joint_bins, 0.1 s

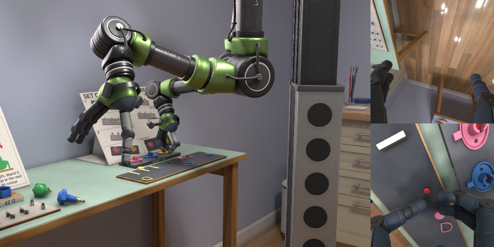R joints 28 -1 81 13 -115 23, 360 -347 868, 2 -5 -100, 66 -75 5, 16, tips 0 -17 130, 12 16 131, -12 16 130. L joints 29 -8 119 -35 -111 -63, 369 447 1057, 31 17 -93, -86 47 -20, 126, tips 0 75 145, 12 -74 147, -12 -74 147. Torso joints 827. Base. Camera 68 1386 1264, 13 -98 -16, -99 -13 0

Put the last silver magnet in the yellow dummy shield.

129 132 118 130 128 131 32 128 128 128 128 128 128 128 128 128 128 128 128 128 128 128 255 128 128 128 128 128 128 128 128 128 128 128 128 128
